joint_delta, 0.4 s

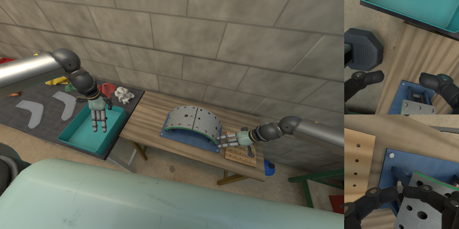R joints 70 64 -105 100 -43 6 18, 448 -273 943, 3 42 -90, -24 88 40, 5, tips 0 -14 129, 23 89 140, 0 9 131, -23 82 143. L joints 85 75 -92 111 -83 -3 -48, 434 413 1094, 0 -1 -100, 99 10 0, 45, tips 0 33 129, 23 -103 129, 0 -31 131, -23 -102 130. Torso joints 935. Base. Head 10 56. Camera 125 13 1649, 55 10 -83, 17 -98 0

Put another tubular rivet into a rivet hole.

R467482549514576565582495t500504498i500496502m500494496r500497502 L501500500500499500500499t500500500i500500500m500499501r500500500 B500500500
